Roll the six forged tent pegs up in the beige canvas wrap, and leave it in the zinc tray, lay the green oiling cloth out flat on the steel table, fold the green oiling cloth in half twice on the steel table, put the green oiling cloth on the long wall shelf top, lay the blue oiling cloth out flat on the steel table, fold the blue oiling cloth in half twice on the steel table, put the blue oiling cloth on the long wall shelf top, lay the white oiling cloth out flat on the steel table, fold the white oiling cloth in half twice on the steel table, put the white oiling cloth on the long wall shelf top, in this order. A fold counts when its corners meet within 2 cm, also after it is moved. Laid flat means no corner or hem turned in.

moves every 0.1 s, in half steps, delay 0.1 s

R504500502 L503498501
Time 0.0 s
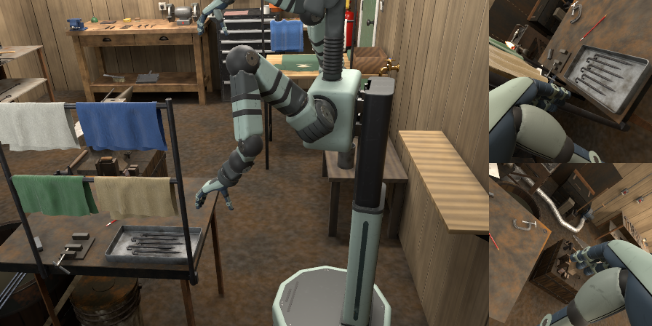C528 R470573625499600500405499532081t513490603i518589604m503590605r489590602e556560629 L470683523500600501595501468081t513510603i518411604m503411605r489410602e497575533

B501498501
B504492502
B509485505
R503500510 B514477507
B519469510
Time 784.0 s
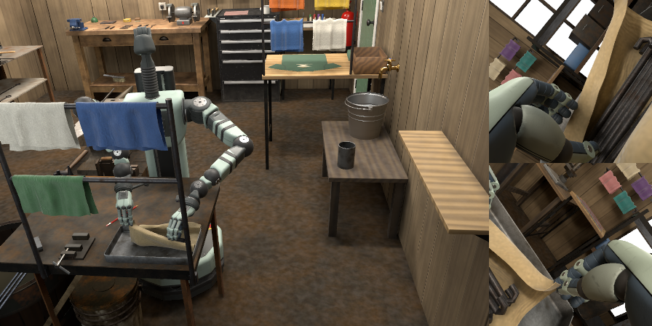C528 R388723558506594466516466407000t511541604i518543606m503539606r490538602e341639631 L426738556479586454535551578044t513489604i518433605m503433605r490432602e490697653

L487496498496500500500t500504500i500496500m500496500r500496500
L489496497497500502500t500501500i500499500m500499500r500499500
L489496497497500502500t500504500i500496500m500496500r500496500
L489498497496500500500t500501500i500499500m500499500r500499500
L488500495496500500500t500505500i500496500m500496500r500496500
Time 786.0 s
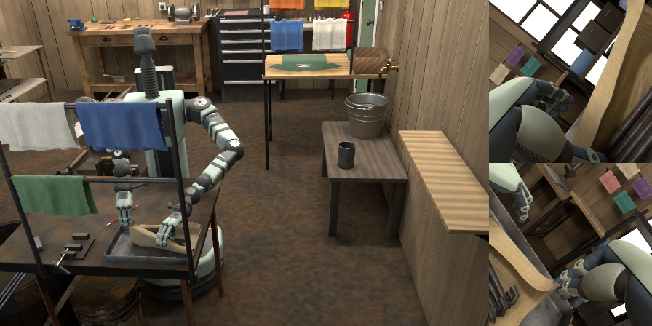C528 R388723558506594466516466407000t511541604i518543606m503539606r490538602e341639631 L420737546477583449534556576066t513500605i518422605m503422605r489421602e480698646

hold
Lt500499500
L499498503498500501500t500498500i500501500m500501500r500501500
L499500503t500496500i500502500r500504500
L499502503497500502500t500488501i500506501m500504500r500506500
L500502504496500500500t500498500i500502500m500502500r500501500
L502502503496500500500t500498500r500502500
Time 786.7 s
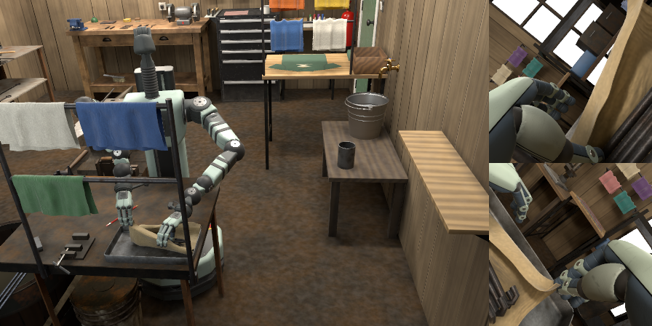C528 R388723558506594466516466407000t511541604i518543606m503539606r490538602e341639631 L420737546476582448534558575056t513493605i518425606m503424605r490426602e481699647

L502500503497500502500t500491499i500505499m500503499r500504500
L500500504497500502500t500499500i500501500m500503500r500503500e498514505
L500500504495500503500t500499500i500503500m500505500r500503500
L502500503t500496499i500504500m500502500r500504500
L502498503496500500500t501485498i500509500m500503500r500505500
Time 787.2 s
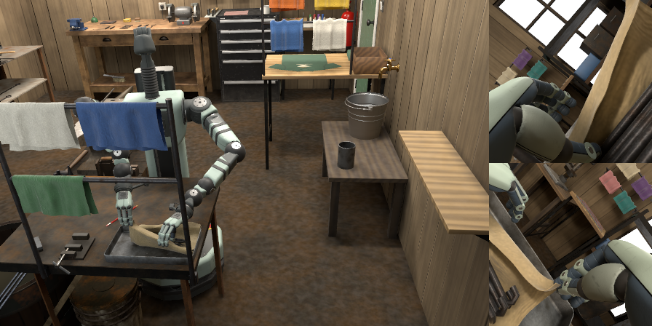C528 R388723558506594466516466407000t511541604i518543606m503539606r490538602e341639631 L420738546474579445533561572050t513490605i518428605m503429605r490429602e481701648

Lt499500500i500501500r500502500
L500498504t499502500i500502500m500505500r500503500
L502498503t499503501i500503500m500505500r500504500
L503498505498500501500t500499500m500505500
Lt500496500m500501500r500505500
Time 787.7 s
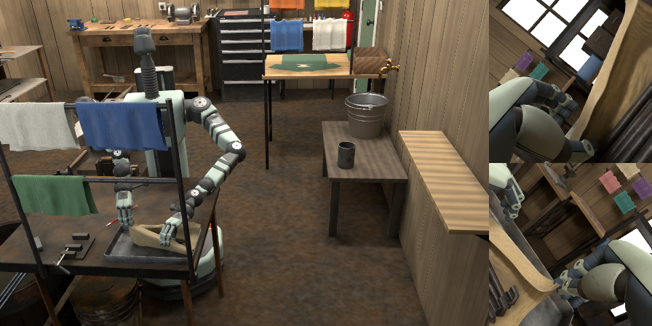C528 R388723558506594466516466407000t511541604i518543606m503539606r490538602e341639631 L421737547474578443532562571038t512485605i518436606m503435605r490436602e482702649

L500496504t501486498i500507499m500503500r500505500
L500496504t500498500i500503500r500502500
Lt500498500i500503500r500502500
Lt500504501i500499500m500502500r500499500
hold
Lt500502500r500499500
hold
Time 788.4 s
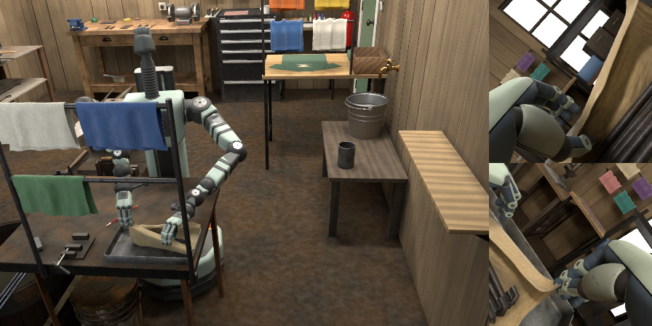C528 R388723558506594466516466407000t511541604i518543606m503539606r490538602e341639631 L422737547474578443532563571030t513482604i518439605m503439605r490439602e483702650

hold
L501498502i500501500m500501500r500501500
Lt500499500m500502500r500502500
L501498502498500501500t500497500m500501500r500504500
L501500502t501490498i500504499m500502499r500505500
L503502501498498501500t500498500i500502500m500502500r500502500
L504502500t500498500r500502500
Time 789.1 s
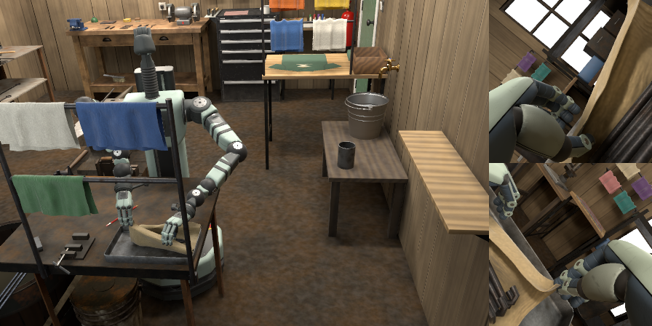C528 R388723558506594466516466407000t511541604i518543606m503539606r490538602e341639631 L422737547474577442532563571022t513476604i517442605m503441605r490443602e483702650

L505500502t500491498i500505499m500504499r500503500
L507500501t499500500i500501500m500502500r500502500
L507500501497498499500t500501500m500500501r500502500
L509500500t500496499i500502500m500501500r500502500
L509500500t500502501i500499501m500501500r500500499
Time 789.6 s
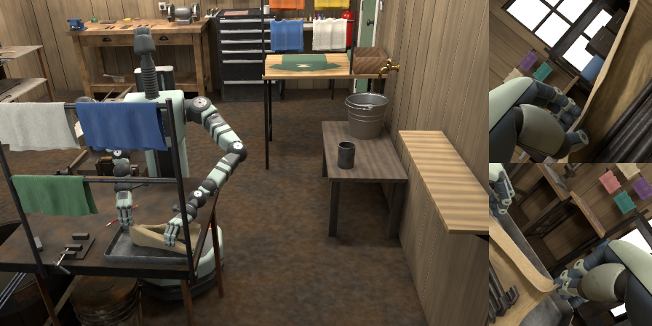C528 R388723558506594466516466407000t511541604i518543606m503539606r490538602e341639631 L424738547474577441531564570018t513474603i517444605m503444605r490446602e483702650

L511500499t500501501i500502501m500503500
L512500500t500498500i500502500m500502500r500502500
L513500499t500501501i500502500m500501500r500500501
L515498498t500499500i500502499r500502500
L515500498t500494499i500505499m500502500r500504500
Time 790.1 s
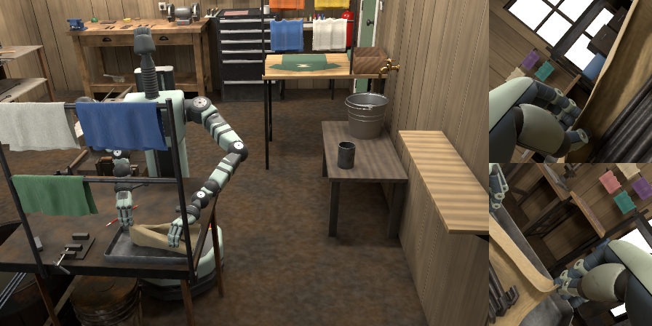C528 R388723558506594466516466407000t511541604i518543606m503539606r490538602e341639631 L428738546475577441531564570015t513473604i517446605m503446605r490447602e484702651

L512500498t500501500i500501500m500501500r500499500
L509498500r500498500
L507498501
hold
hold
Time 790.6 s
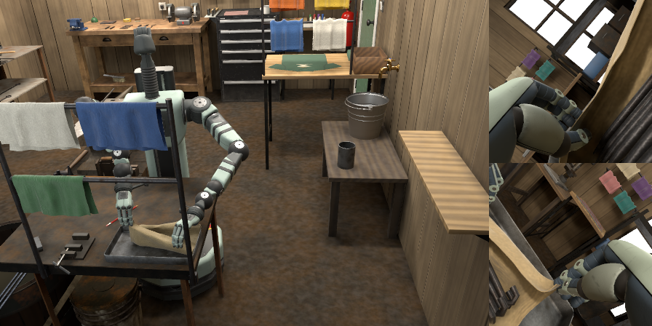C528 R388723558506594466516466407000t511541604i518543606m503539606r490538602e341639631 L431739545475577441531564570014t513474604i517448605m503447605r490447602e485702651

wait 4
Lt500498500i500501500r500503500
L499498503t501493498i500504499m500502499r500506500
Lt500498500i500502500m500503500r500502500
L500500504t500496499i500502500m500501500r500503500
L501502506t501490497i500505498m500503499r500502500
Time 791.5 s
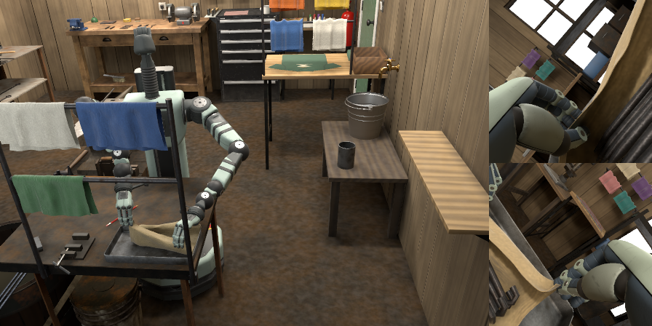C528 R388723558506594466516466407000t511541604i518543606m503539606r490538602e341639631 L431739545475577441531564570009t513471604i517450605m503449605r490451602e485702651

Lt500500501i500502500m500502500r500501500
L500500504t499501502i500502501m500504501r500504500
L500500504t499501502r500505500
L500500504t500497500i500504500m500505500r500505500
Lt500495500i500505500m500506500r500506500
